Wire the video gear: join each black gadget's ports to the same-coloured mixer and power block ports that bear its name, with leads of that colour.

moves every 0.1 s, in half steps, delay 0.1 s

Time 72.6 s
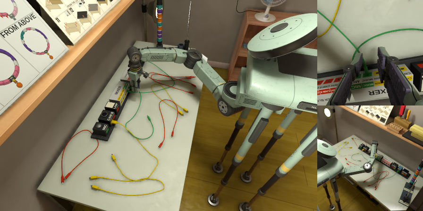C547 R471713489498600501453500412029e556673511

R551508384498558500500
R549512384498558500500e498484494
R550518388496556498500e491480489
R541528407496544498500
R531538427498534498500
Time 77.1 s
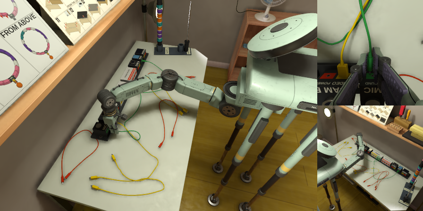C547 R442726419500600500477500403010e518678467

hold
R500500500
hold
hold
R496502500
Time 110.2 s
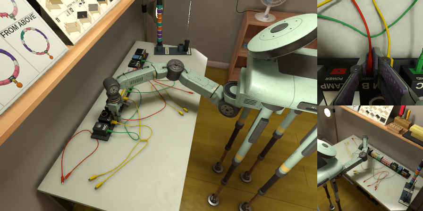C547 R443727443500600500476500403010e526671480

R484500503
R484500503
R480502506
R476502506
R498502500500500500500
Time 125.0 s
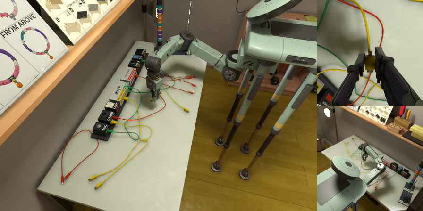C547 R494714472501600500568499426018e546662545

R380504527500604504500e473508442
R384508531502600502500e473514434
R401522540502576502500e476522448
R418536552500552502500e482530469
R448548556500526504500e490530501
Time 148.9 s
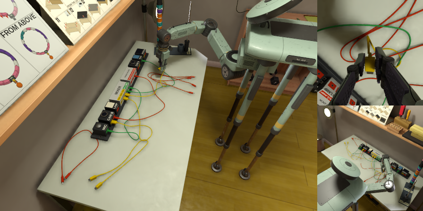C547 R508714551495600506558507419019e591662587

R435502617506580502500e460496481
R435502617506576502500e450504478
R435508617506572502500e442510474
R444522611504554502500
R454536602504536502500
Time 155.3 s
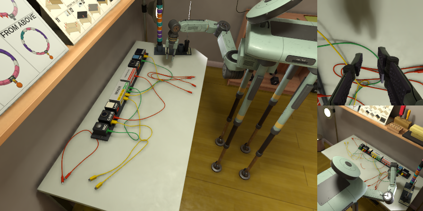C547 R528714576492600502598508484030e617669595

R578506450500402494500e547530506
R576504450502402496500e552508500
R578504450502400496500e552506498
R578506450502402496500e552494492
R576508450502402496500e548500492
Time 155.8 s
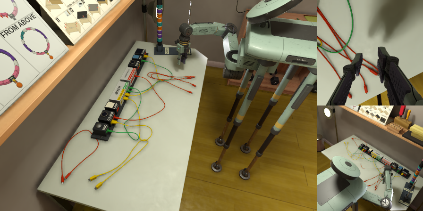C547 R548715563496600499575504565030e631674596

R575510452504406496500e549494490
R571516454502414496500e548504492
R559526461502436498500e540516495
R546536470500460498500e528530500
R525536482500480498500e514526503
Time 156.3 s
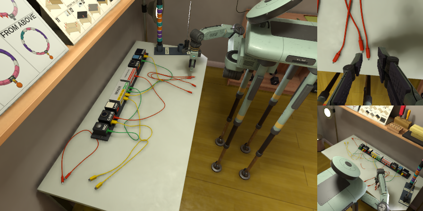C547 R567721551498600501512499599030e645676594

R510528493e504516502
R502516498
R500506500
hold
hold
R506512500498500500486
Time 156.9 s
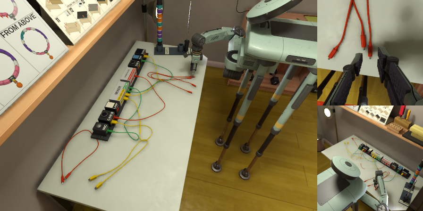C547 R568725550499600501509500600030e645679594

R512526499
R514542501
R514548501e518524497
R508544499500498498500e512520501
R500530502e502512502
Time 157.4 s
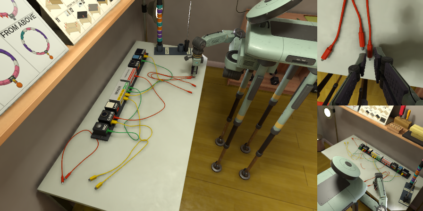C547 R571733550499600500509501600016e649684594

R488518501500500500500e490506505
R480506502
R476500500
R474500502
R484500501
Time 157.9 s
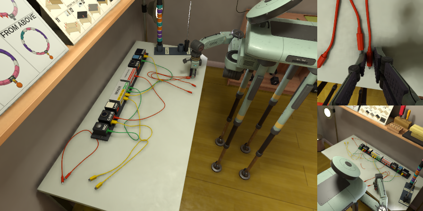C547 R568737550500600499508501600016e646685595

hold
hold
R500500500500500500484
hold
hold
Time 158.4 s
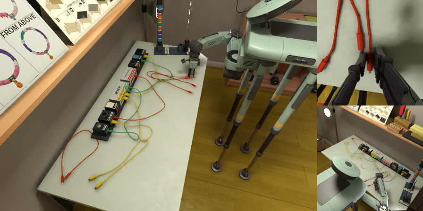C547 R566737550500600499508501600016e643685596

hold
hold
hold
hold
hold
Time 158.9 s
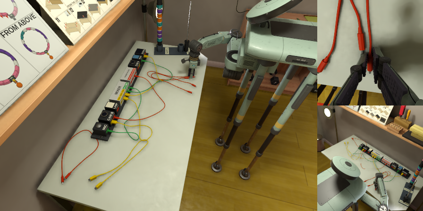C547 R565737550500600499508501600010e643685596

R500486500
R500470500
R498444502500508500500e498468496
R492428507500518500500e493450492
R475420516500544500500e485436491
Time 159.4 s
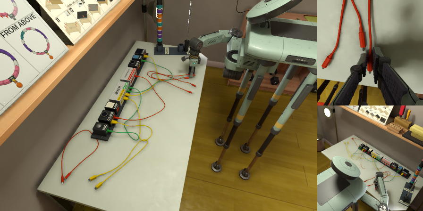C547 R565731550500600500510500599010e643682595

R456424527500572500500e475426488
R435446537500592500500e463424487
R423468546500600500500e455432487
R418488550500600500500e447454492
R416496553500600500500e438486503
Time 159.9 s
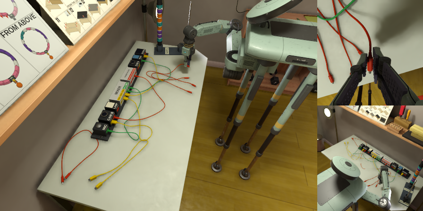C547 R553715558500600500568500574010e636664593

R414502553500600502500
R412502553500602502500e430508505
R414502553502602500500e430504501
R412502553502602500500e427494494
R412502553502602500500e425508496
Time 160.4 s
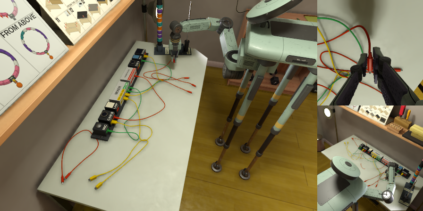C547 R529714573501600499599499483010e614661592

R414502553502602502500
R416504553500600500500
R416504553502600500500e424492478
R414504553502602500500e422496474
R414506555502602502500e418504472
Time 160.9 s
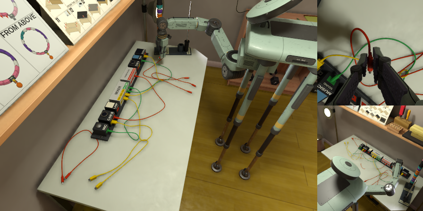C547 R509714585501600499555499417010e598663590

R418512560502598502500e417512470
R427520564502584500500e419518466
R447534566502556500500
R469546567502528502500
R487550563502510502500
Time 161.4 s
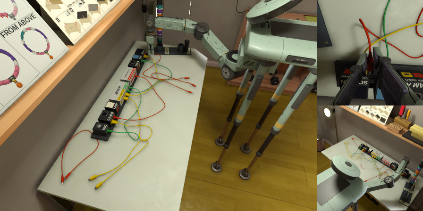C547 R489717600500600499481499402010e577666582

R496546552
R501536536
R502524522502500500500
R501512510
hold
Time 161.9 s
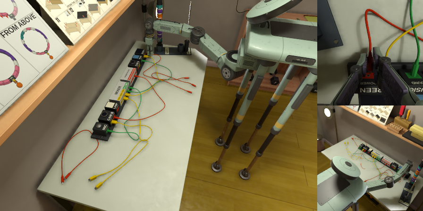C547 R488727612500600500476500403010e572674581

hold
hold
hold
R496500500
R490500503500500502500
R488502503
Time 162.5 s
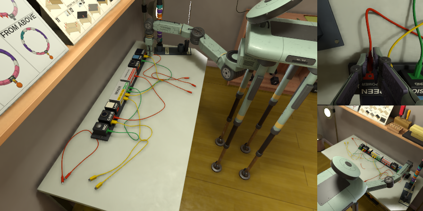C547 R487727613500600500476500403010e572674581

R490502503
R490500503
R490500503
R488500503
R488500503
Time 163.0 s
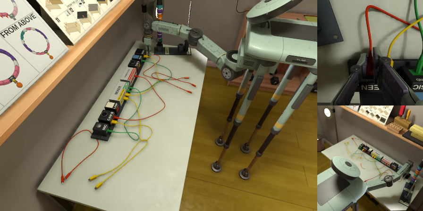C547 R485727613499600500476500403010e569675579

R484500503
R484502503
R482502503
R482502503
R478502504
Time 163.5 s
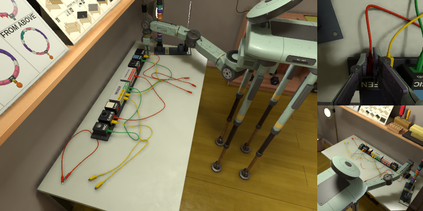C547 R483727614501600499477500403010e564676576

R476502506
R498504500500500502500
hold
hold
hold
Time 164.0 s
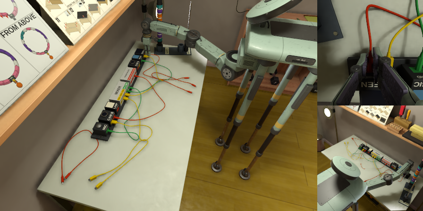C547 R483727614500600499477500403010e564676576

hold
hold
R500500498502500504500
R502500498
hold
hold
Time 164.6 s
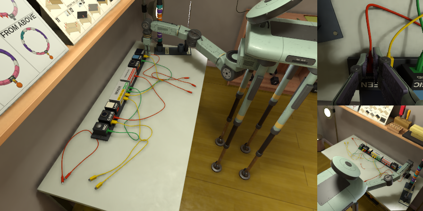C547 R483727614499600501477500403010e566676578

R502498498500500500510
R502498498498500500506
hold
R502500500500500500500
R502500500
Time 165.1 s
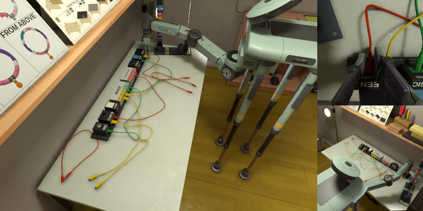C547 R483727613499600500477500403016e567676578

R504488500
R506474500
R514456493
R525444484500498500500
R540446469500486500500
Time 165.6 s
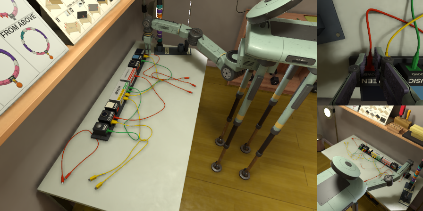C547 R485722613499600500477500403016e569673579

R555458456500472500514e577462536
R562474447500444498500e585466534
R566488441500420498500e583478532
R565500437500404498500e579492530
R566504439500400498500e572500527
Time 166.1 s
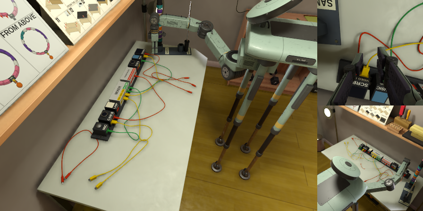C547 R499713601499600501513501401030e588665587

R564504439500400498500e566506523
R564504439500398498500e562510519
R566506439500396498500e558514518
R566506439500396498500e555518516
R565506437500398498500e551522516
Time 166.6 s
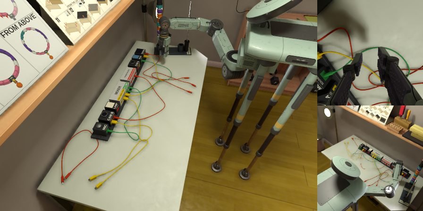C547 R517714584498600502590502456030e608667593

R565506437500398498500e545522513
R564506439500400498500e541526511
R564506439500398498500e539530511
R564506439500398498500e537522507
R566506439502398498500e542500501
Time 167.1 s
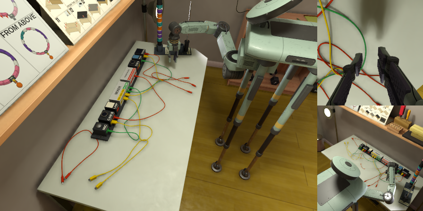C547 R534715568498600502590501544030e620672596

R564508439500400498500e538504501
R564508439500400498500e532516504
R562514439500404498500e532506500
R558520443500414498500e530506500
R547528456500440498500
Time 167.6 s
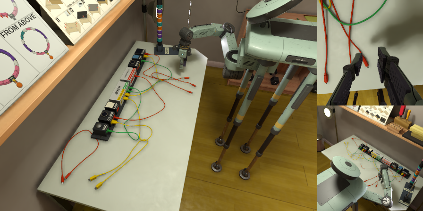C547 R550718552497600502524499597030e629673596

R534536467500464498500
R517534483500484498500
R506526494
R500514500
hold
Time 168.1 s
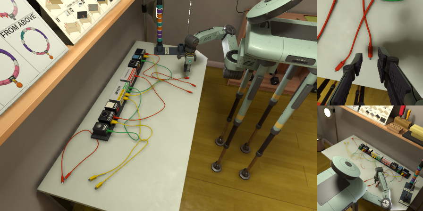C547 R556725546498600502501498600030e630678597

R500500500
hold
R500502500500500500491
R496510500
R492524503498500498500e496508502
R490538503e494512502
R490546503498502498500
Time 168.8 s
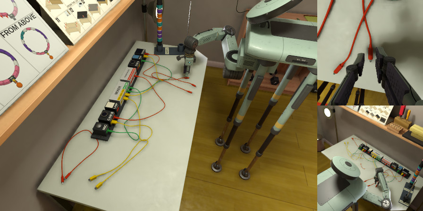C547 R555728547499600501501499600021e630679597

R494540500
R498530500
hold
R500504500
hold
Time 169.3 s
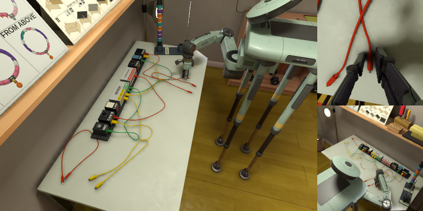C547 R554737547500600500502500600021e628684598

R500500500500500500479
hold
hold
hold
hold
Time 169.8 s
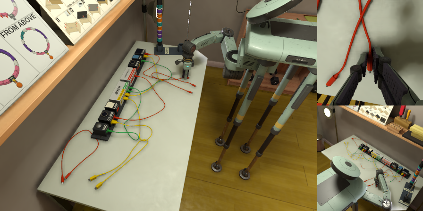C547 R554737547500600500502500600011e629684598

hold
hold
hold
R500488500
R500474500
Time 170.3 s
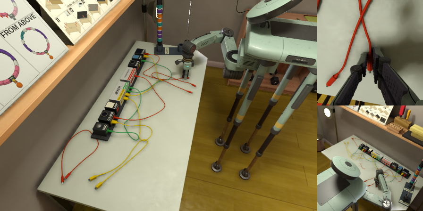C547 R554737547500600500502500600010e629684598

R498454500500504500500
R494438498500512500500e494460494
R482426497500536500500e483440489
R467430494500562498500e473432488
R447442494498582498500e458424481
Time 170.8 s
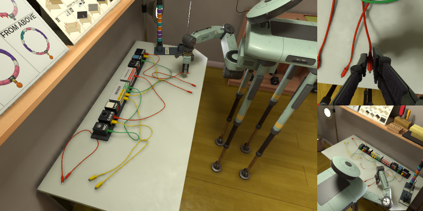C547 R552722547499600500519500598010e627676597

R431460491500590500500e446426478
R419476490500596500500e429458483
R415490488500598502500e423480486
R415498488500596502500e419500488
R417500488500596502500e420496482
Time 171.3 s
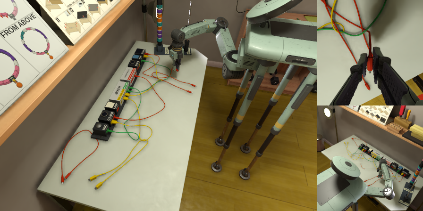C547 R532714544500600500586500552010e611662592

R417502488500596500500e421510484
R415500488500600500500e422504478
R417500488500596502500
R415500488500596502500e428504471
R415500488500598502500e427506469
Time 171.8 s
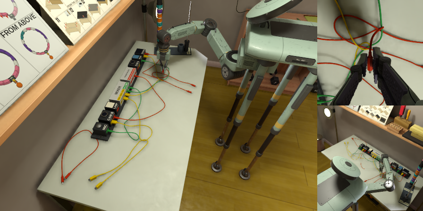C547 R511714541500600500595500468010e590661587

R415502488500598500500e433496463
R415500488500598500500
R417500486500596502500e433510459
R415502486502598502500e430516455
R419508484502594500500e436510451
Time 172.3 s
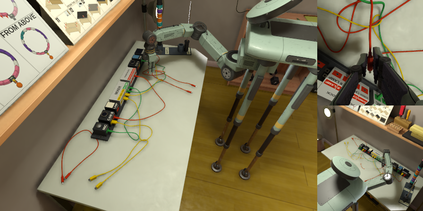C547 R489714538500600499537499407010e572662577

R420514476500586500500e435504443
R425522470500570502500
R439532461500544502500
R454542455500520502500
R471542458
